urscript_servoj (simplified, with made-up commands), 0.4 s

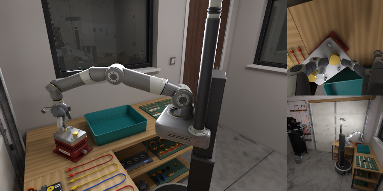R joints -19 66 -3 44 -21 83 42, 777 228 166, 0 0 -100, 65 -76 0, 33, tips 0 -29 158, 30 117 163, 0 27 161, -30 122 160. Torso joints 834. Base. Camera -89 884 753, 37 -86 -35, -92 -40 0
servoj([-0.3280, 1.1533, -0.0551, 0.7675, -0.3629, 1.4494, 0.7391])
rq_move(200)
set_thumb([0.000, -0.029, 0.158])
set_index([0.030, 0.117, 0.163])
set_middle([0.000, 0.027, 0.161])
set_ring([-0.030, 0.122, 0.160])
set_torso([0.834])
set_base([0.000, 0.000, 0.0000])

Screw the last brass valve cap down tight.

servoj([-0.3132, 1.1536, -0.0137, 0.7671, -0.4037, 1.4480, 0.4877])
rq_move(234)
set_thumb([0.000, -0.022, 0.156])
set_index([0.030, 0.122, 0.158])
set_middle([0.000, 0.015, 0.156])
set_ring([-0.030, 0.123, 0.158])
set_base([0.000, 0.000, 0.0002])
